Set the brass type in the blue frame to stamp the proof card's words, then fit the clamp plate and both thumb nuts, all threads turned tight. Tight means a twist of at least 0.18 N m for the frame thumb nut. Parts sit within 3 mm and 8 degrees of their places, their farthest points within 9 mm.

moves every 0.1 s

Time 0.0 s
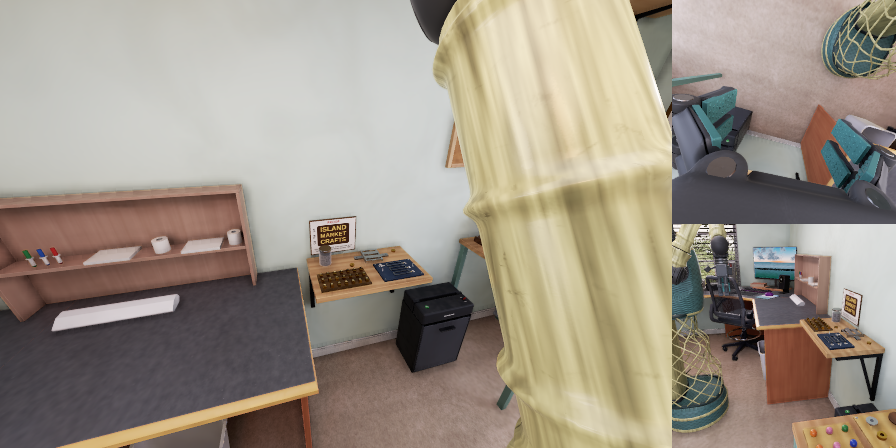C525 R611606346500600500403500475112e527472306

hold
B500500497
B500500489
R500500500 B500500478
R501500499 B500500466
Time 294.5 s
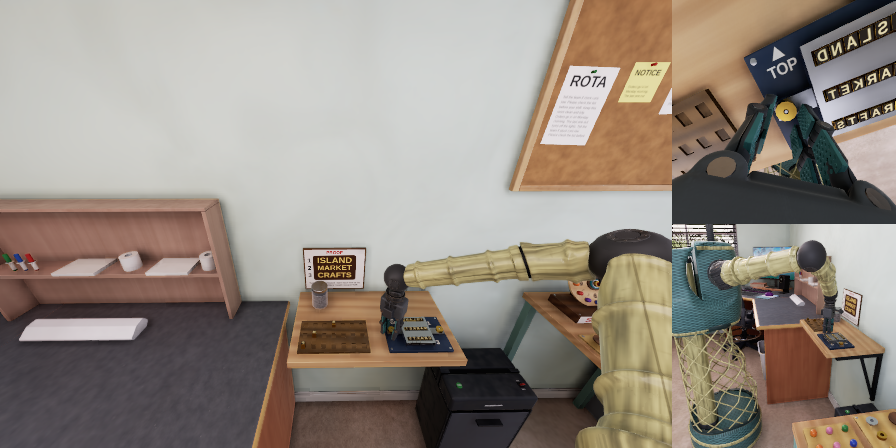C525 R548672395500600500583500444031e639560336

R505500498499449501500e505503496
R505500499500450501500e506502495
R504500499500454500500e504502497
R502500499500471500500
R500499500500489500500
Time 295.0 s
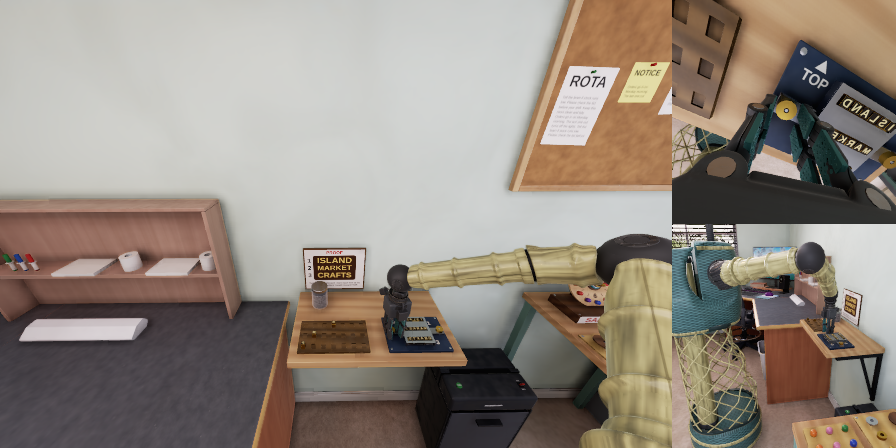C525 R551672395500600500597500523031e641562334

hold
hold
R499500500500506500469
R498500500500513500500
R497500500500528500500
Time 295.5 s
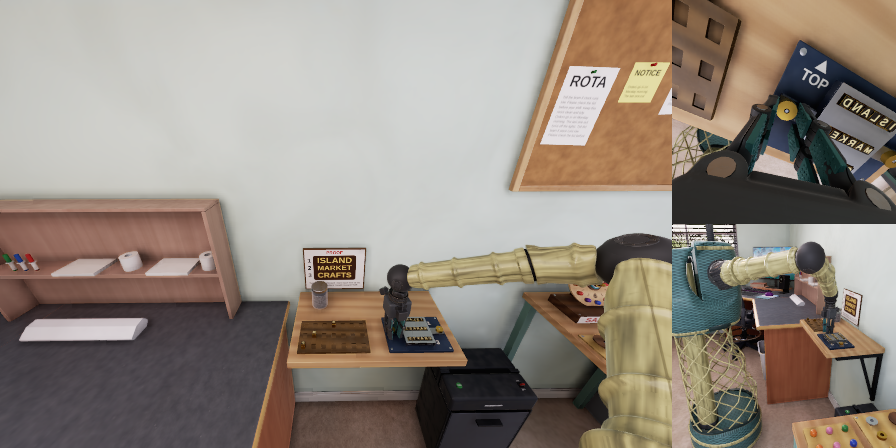C525 R550672394500600500599500516024e641561335

R496499500500542499500e498499502
R495499501500549499500e497500503
R495499502500550499500e495497504
R496499503501550499500e493495505
R496499504501550499500e493496505
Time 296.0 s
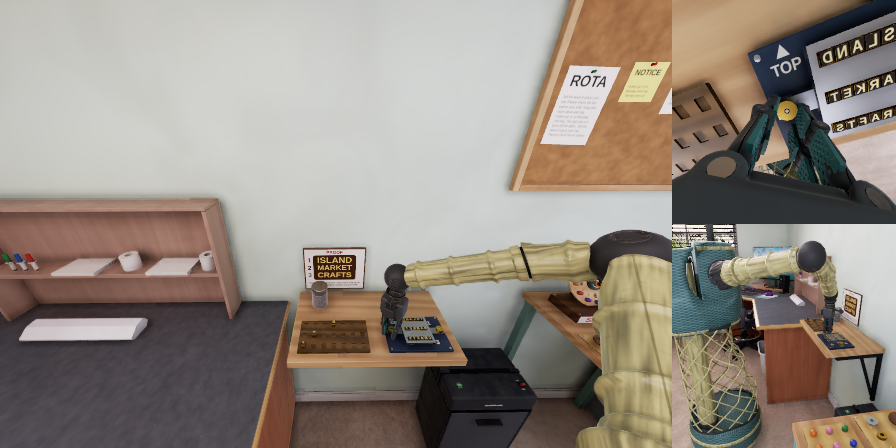C525 R548672395499600500575500434023e638560336

R497499505500551499500e495497504
R498499505500553499500e495498504
R499499506500554499500e495497504
R500499506500555499500e496497503
R500499506501556499500e497497502
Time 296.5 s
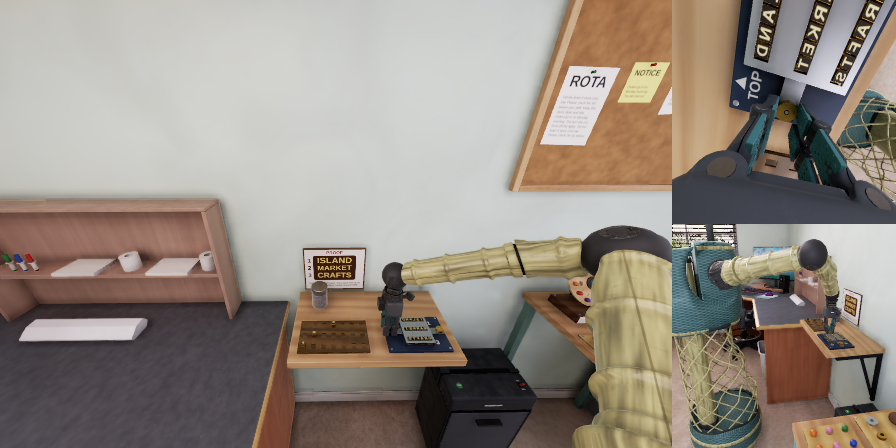C525 R547672398500600499490499400026e636559338

R501500506501556499500e498497501
R502500506501555500500e499497500
R502500505501553500500e499497500
R503500504501550499500e499497500
R503500503500533499500
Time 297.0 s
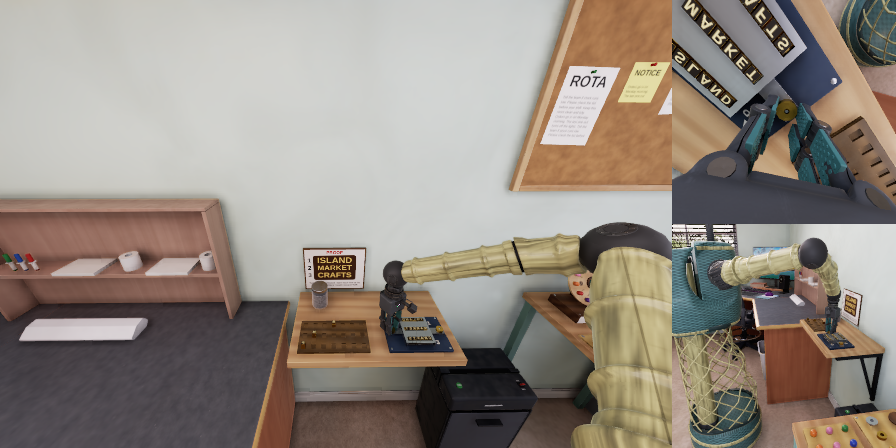C525 R549672400500600500412500453025e635557339

R502499501500513500500
hold
hold
R502499501501519499500
R504499501501536499500e500497499
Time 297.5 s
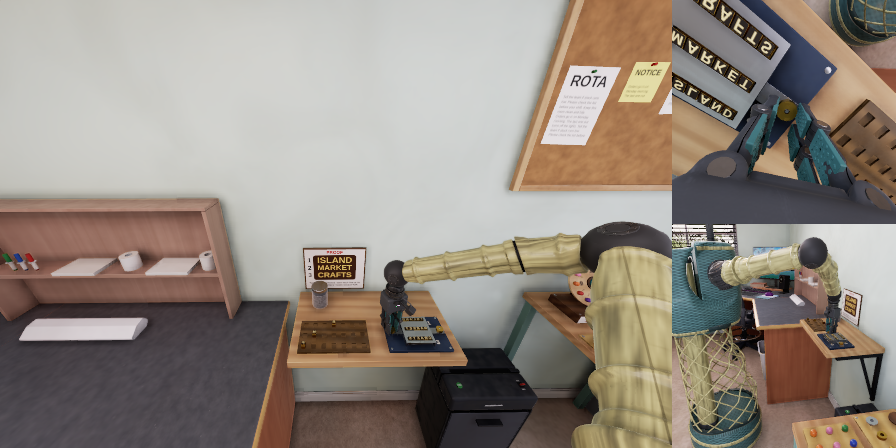C525 R549672400500600500404500473024e635557338

R503499501500527499500e501499499
hold
R501499500500504500500
hold
R501499500500501500510
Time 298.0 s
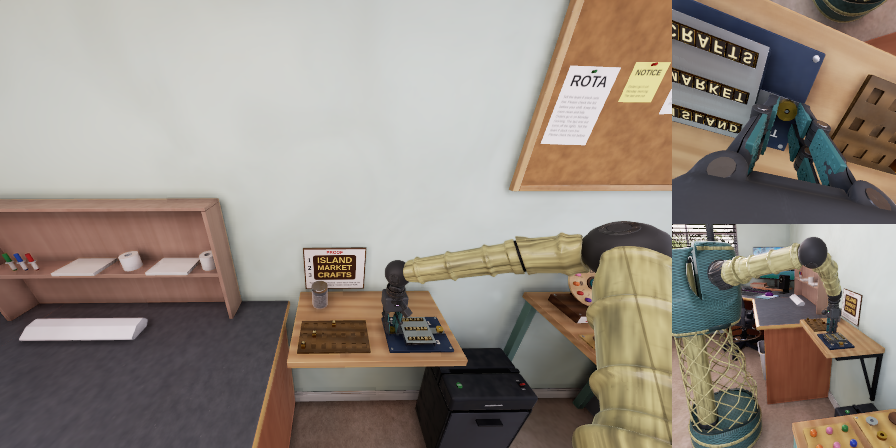C525 R550672400500600500400500495024e636557338

R500499500500497500507
R499499500501490500500
R497500499500477500500
R496500498500466500500e500503501
R495500498500461500500e502504500
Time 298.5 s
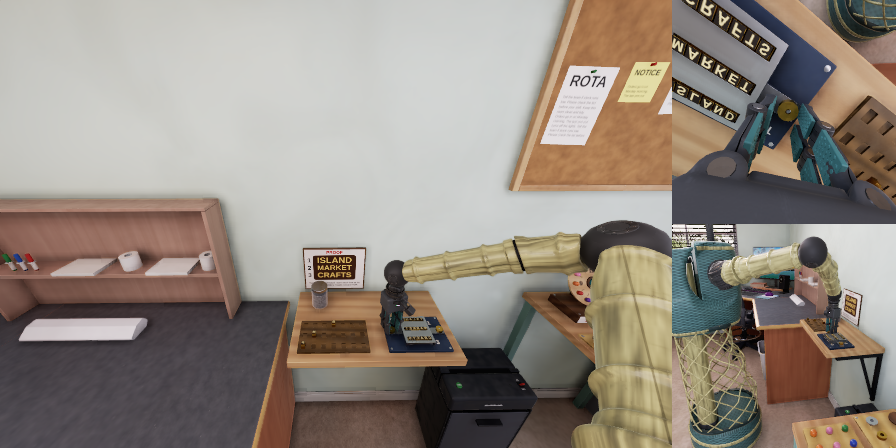C525 R549672400500600500407500464031e635557338

R495500498500463500500e500502501
R496499499500477500500
R499499499
hold
hold
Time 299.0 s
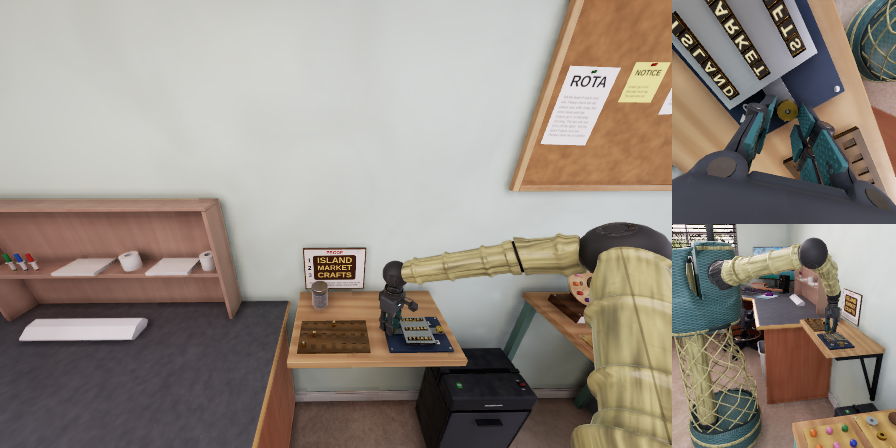C525 R548672400500600500425500433031e635557339

R500500500500505500469
R500500500500511500500
R501499501500521500500
R503499502500530500500e501500499
R503499502500534500500
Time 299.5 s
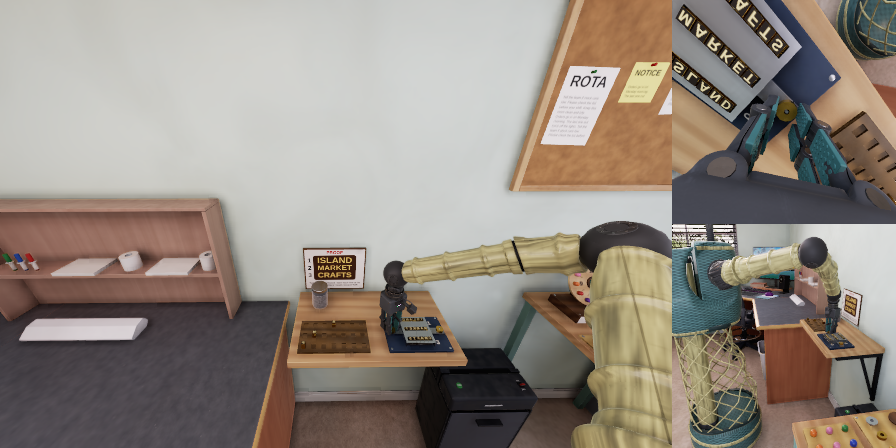C525 R549672400500600500410500457025e635557339

R503499501500533499500e501499499
R502499501501521499500
R501499501501509500500
R501499501500505500500
hold
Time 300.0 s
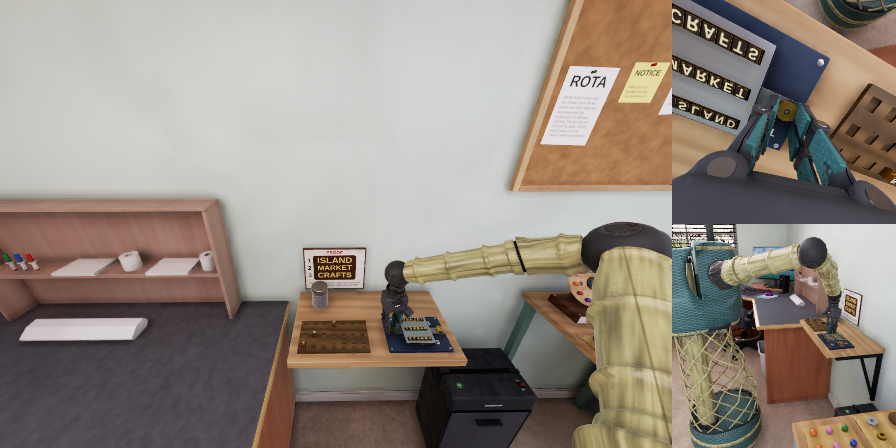C525 R550672400500600500401500485023e636557338

R500499500500503500510
R500499500500503500508
hold
R500500500
hold
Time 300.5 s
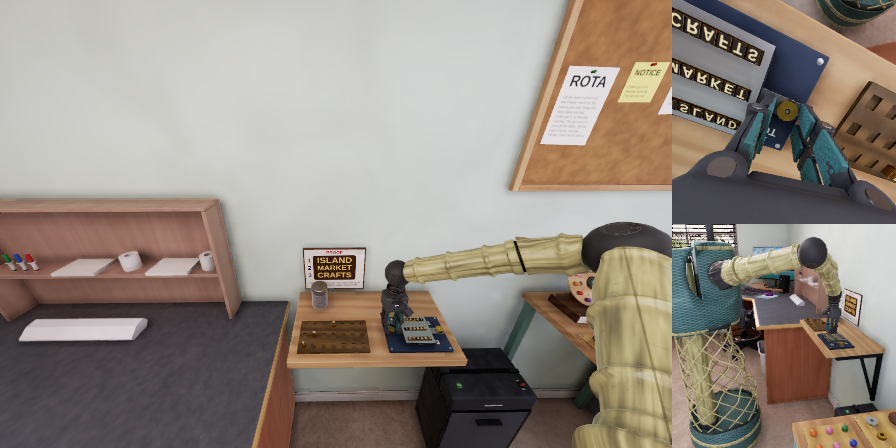C525 R550672401499600500401499488031e636557338

hold
R500494500
R499489500
R499485499
R499484499
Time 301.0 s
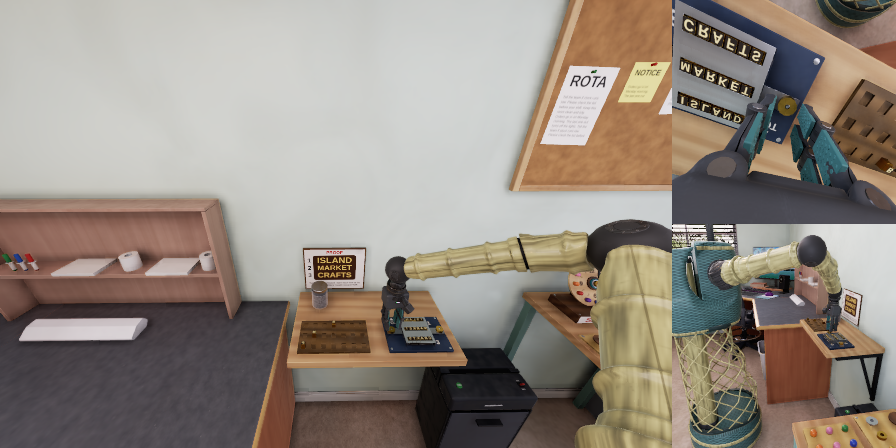C525 R550667401499600500401499488031e636555337

R499489499
hold
hold
hold
R501492500500501500540
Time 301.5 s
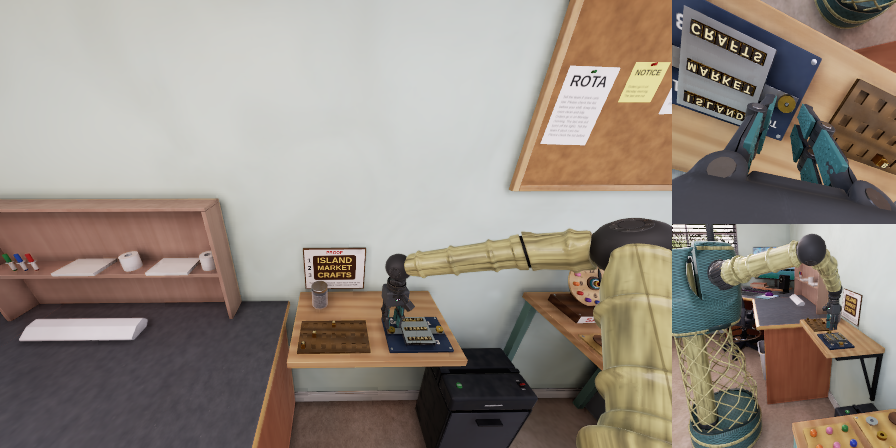C525 R550665400500600500401500488032e637554336

R503483500500501500540e507498493
R513477498500502500540e515499485
R525475496500503499540e522499477
R536475496500504500524e529504470
R542478495500505500500e532510466
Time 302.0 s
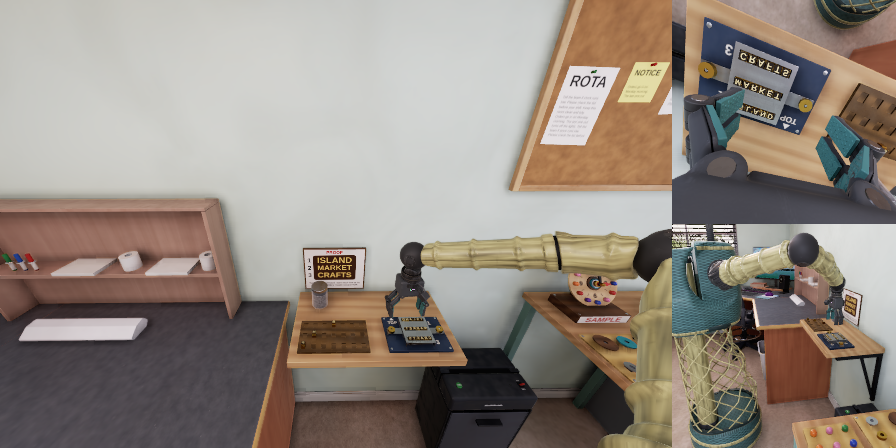C525 R563653399499600500400499494100e646554326

R541483495500505499500e529512468
R534487496500504499500
R525490498
R516493498499501499500
R507496499
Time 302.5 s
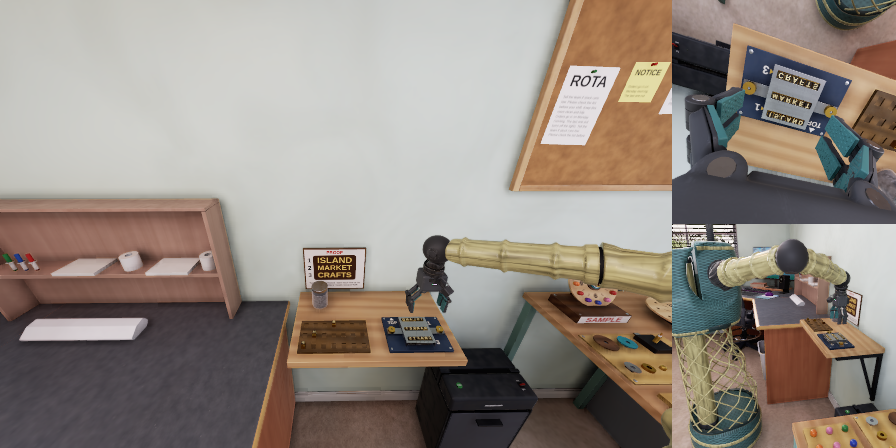C525 R577647398500600500400500499100e657560313

hold
hold
hold
hold
hold
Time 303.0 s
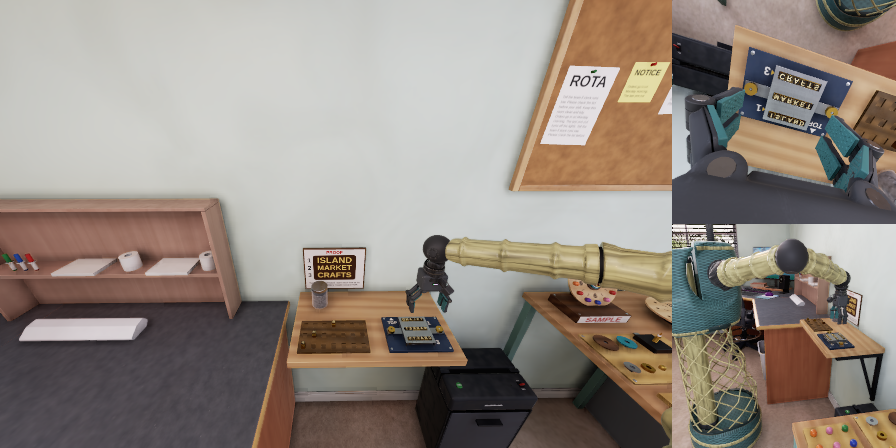C525 R577647398500600500400500499100e657559313

hold
hold
hold
hold
hold
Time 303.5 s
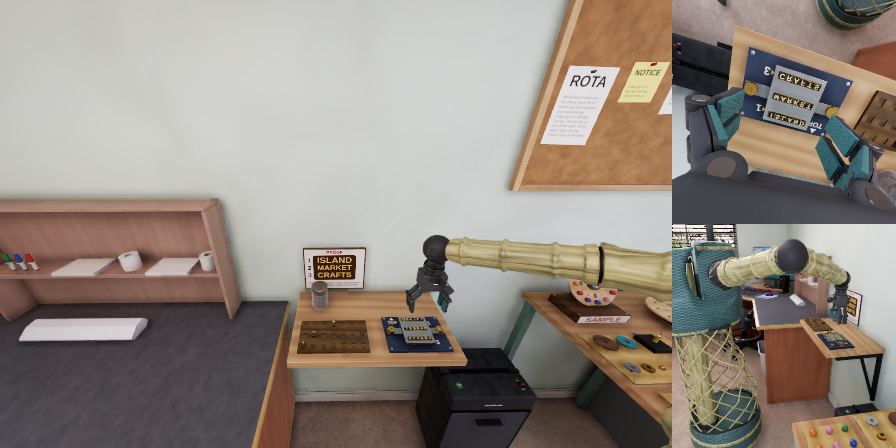C525 R577647398500600500400500499100e657559313

done
